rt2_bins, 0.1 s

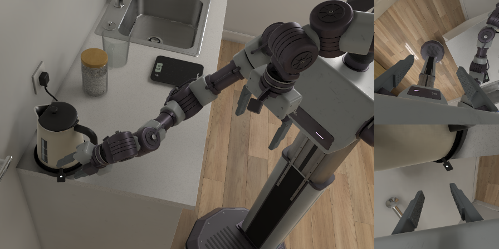R 698 -355 130, 55 -47 -70, -53 45 -72, 60. L 378 -3 522, 0 0 -100, 0 -100 0, 104. Camera 926 300 1163, -48 -45 -75, -80 59 16

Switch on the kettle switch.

0 127 131 132 128 128 129 10 128 128 128 128 128 128 0
